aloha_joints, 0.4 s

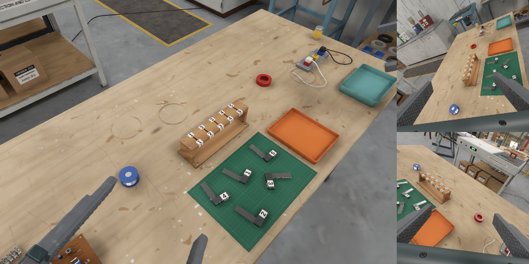R joints 19 53 6 129 -105 69 -12, 589 -311 298, 70 55 -47, 67 -72 17, 128. L joints 14 47 34 120 -80 90 -47, 513 399 343, 58 -71 -40, -81 -46 -37, 128. Torso joints 773. Camera 371 430 675, 52 -37 -77, -57 -82 1
[0.251, 0.820, 0.588, 2.090, -1.391, 1.576, -0.814, 1.00, 0.324, 0.924, 0.098, 2.247, -1.830, 1.209, -0.201, 1.00, 0.773]

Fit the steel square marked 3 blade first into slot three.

[0.400, 0.816, 0.213, 2.121, -1.493, 1.603, -0.842, 0.93, 0.321, 0.924, 0.101, 2.249, -1.828, 1.208, -0.202, 1.00, 0.773]
